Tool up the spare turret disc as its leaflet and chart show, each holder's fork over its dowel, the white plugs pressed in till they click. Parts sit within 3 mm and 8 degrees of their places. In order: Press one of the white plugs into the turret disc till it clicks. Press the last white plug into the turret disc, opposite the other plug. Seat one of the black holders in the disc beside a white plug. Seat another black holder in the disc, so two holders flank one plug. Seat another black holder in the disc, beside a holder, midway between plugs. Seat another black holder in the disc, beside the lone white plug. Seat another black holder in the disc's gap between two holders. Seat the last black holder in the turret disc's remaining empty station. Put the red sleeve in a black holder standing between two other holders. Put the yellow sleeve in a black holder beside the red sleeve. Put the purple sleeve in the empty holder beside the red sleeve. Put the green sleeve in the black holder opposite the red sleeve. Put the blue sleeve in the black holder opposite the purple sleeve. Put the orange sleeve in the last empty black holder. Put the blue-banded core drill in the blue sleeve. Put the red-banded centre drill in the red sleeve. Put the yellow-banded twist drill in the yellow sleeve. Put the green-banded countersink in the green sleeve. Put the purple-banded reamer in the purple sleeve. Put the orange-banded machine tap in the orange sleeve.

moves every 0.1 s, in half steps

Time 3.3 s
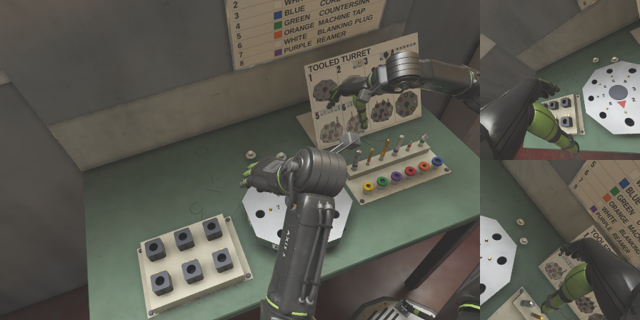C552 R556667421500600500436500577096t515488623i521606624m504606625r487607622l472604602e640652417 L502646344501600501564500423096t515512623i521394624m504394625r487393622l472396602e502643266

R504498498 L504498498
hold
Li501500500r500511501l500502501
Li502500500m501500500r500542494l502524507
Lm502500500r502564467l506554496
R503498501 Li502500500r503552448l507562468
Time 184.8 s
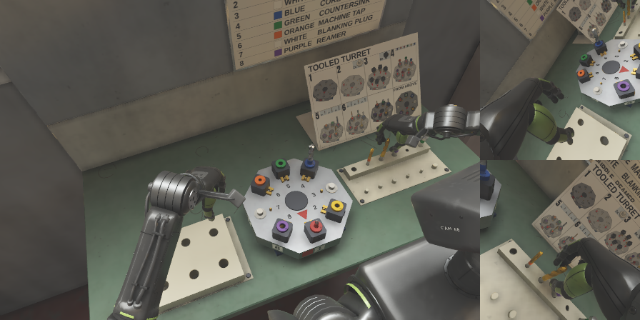C552 R592704424495600508442491581025t515527624i524567625m506567625r490540566l479539559e681651372 L467662352500600501483501401058t515490625i524417626m506417625r490460566l479460559e442645262

R501498497
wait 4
R499498498
hold
hold
hold
Rt500505500i500495500m500495500
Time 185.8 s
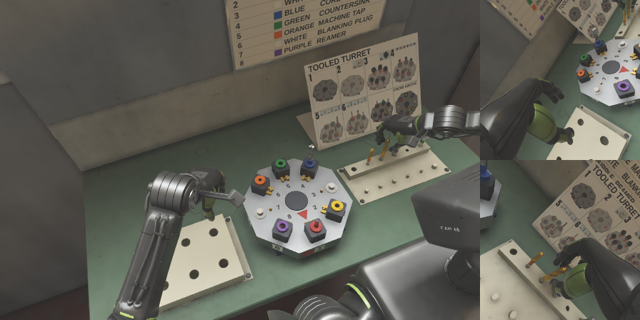C552 R592704424495600508442491581025t515527624i524566625m506567625r490540566l479539559e680651372 L467662352500600500483501401058t515490625i524417626m506417625r490460566l479460559e442645262

hold
Rt500505500i500495500m500495500
Rt500504500i500495500m500495500
Rt500504500i500495500m500495500
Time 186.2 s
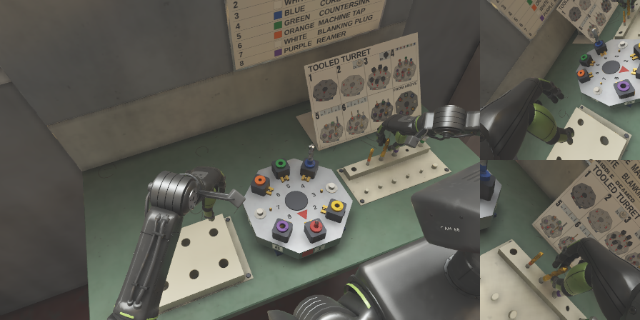C552 R592704424495600508442491581013t515533624i524560626m506560625r490540566l479539559e680651372 L467662352500600501483501401058t515490625i524417626m506417625r490460566l479460559e442645262

Rt500504500i500495500m500495500
Rt500504500i500494500m500495500
Rt500505500i500494500m500495500
Rt501500500i499494500m500495500
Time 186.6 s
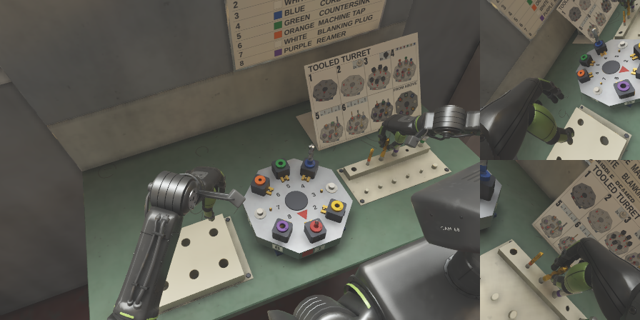C552 R592704424495600508442491581005t515535625i525554626m506555626r490540566l479539559e680651372 L467662352500600501483501401058t515490625i524417626m506417625r490460566l479460559e442645262

Rt501504499i499498499m500499499r500501499
Rt501507497m500499498r500500497l500500498
hold
R502492499r500500497l501500497
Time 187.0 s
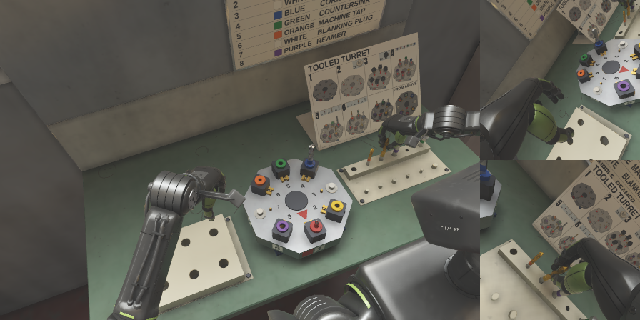C552 R592704424495600507442491581004t515537624i524555626m506556625r490540563l479539558e680651372 L467662352500600500483501401058t515490625i524417626m506417625r490460566l479460559e442645262

R501480497t500505499i499497499m500497499r500500497
R501462497t500504499l500500498
R501444497
R498426496500498500500r500501498l500501498
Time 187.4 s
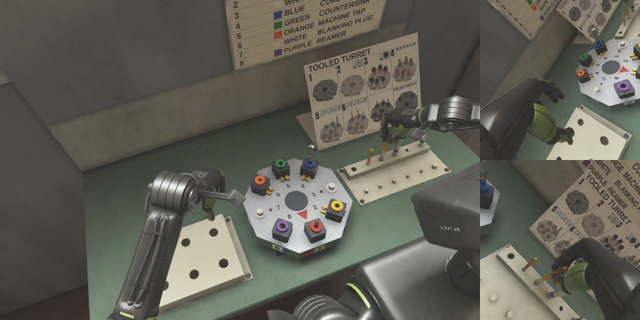C552 R592695424495600508442491581004t515536624i524555626m506556625r490540561l479539555e681649372 L467662352500600500483501401058t515490625i524417626m506417625r490460566l479460559e442645262

R494414492500494500500
R485416483500486500500
R476424472499478498500r499501499
R465436459499474498500e486474513
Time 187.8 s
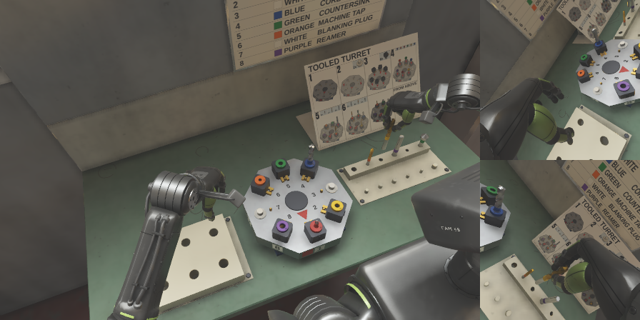C552 R588678419495600507432491573004t515536624i524555626m506556625r490541559l479540554e680645373 L467662352500600500483501401058t515490625i524417626m506417625r490460566l479460559e442645262

R455450446498470501500e484476514
R445466435498466501500e478480519
R438478428500464500500
R434484425501464502500
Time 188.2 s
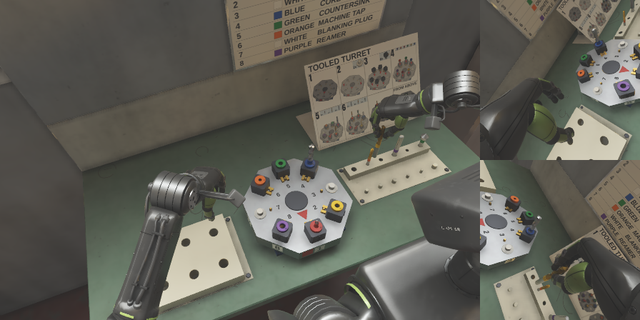C552 R575671404493600505416491553004t515536624i524555626m506556625r490541559l479540554e675640377 L467662352500600501483501401058t515490625i524417626m506417625r490460566l479460559e442645262

R435488422498464501500
R435490422498464501500
R436490424500462500500
R436490424501462502500e445480532
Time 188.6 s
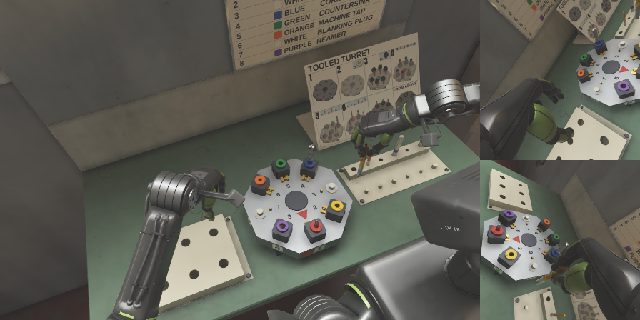C552 R560669387492600503404492527004t515536624i524555626m506556625r490541559l479540554e664638385 L466662352500600500483501401058t515490625i524417626m506417625r490460566l479460559e442645262

R436488424499464503500
R440488429498470501500
R445492435500476500500
R458502449500484500500
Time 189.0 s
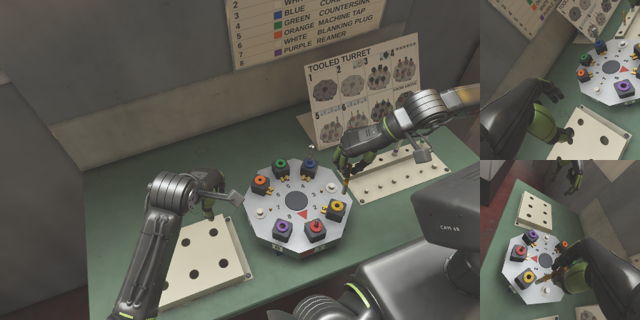C552 R547668372492600501400492506004t515536624i524555626m506556625r490541559l479540554e650633391 L466663352501600500483501401058t515490625i524417626m506417625r490460566l479460559e442645262

R476514467
R490522483499498503500
R498520492
R503512496
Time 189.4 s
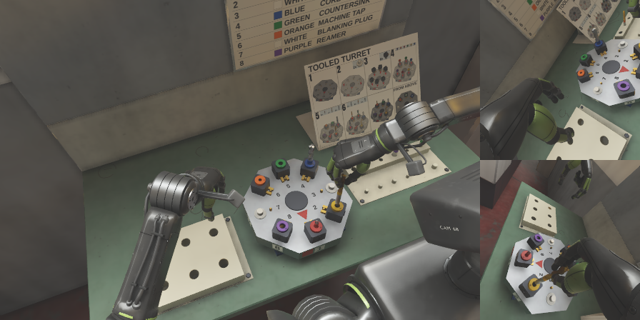C552 R544673369491600500400491504004t515536624i524555626m506556625r490541559l479540554e645635393 L466662352501600500483501401058t515490625i524417626m506417625r490460566l479460559e442644262

R504504498
hold
hold
hold
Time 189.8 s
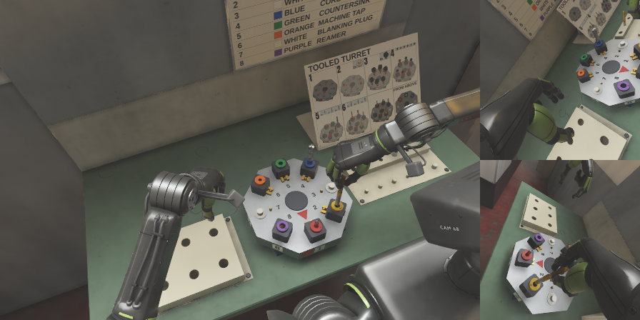C552 R544673369491600500400491504004t515536624i524555626m506556625r490541559l479540554e645635393 L466663352501600501483501401058t515490625i524417626m506417625r490460566l479460559e442645262

hold
hold
R504498500
hold
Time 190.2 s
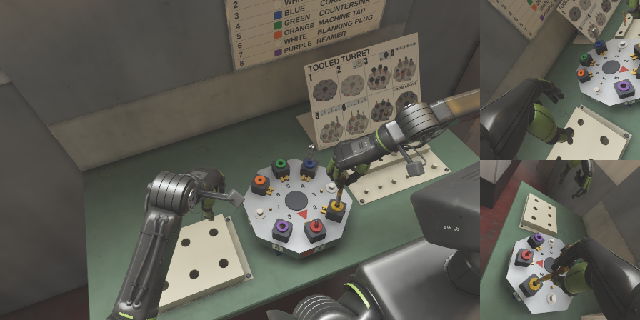C552 R545673369491600501400491504004t515536624i524555626m506556625r490541559l479540554e645635393 L466663352501600501483501401058t515490625i524417626m506417625r490460566l479460559e442645262

hold
R504496498
hold
R504498498
